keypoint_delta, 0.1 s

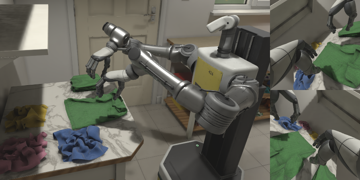R -160 519 1069, -19 97 -18, -71 -26 -66, 44, tips 14 21 134, 24 81 135, 7 81 135, -11 81 131. L -89 519 884, -26 97 3, 96 26 -12, 43, tips 14 -21 134, 25 -80 135, 6 -80 135, -11 -81 131. Base. Camera 1457, 2 49 87, 100 -5 0

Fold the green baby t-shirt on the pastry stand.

R476506488501498501503503512t500500500i500500500m500500500 L475505492500499500508504494t500500500i500500500m500500500r500500500 B500500500
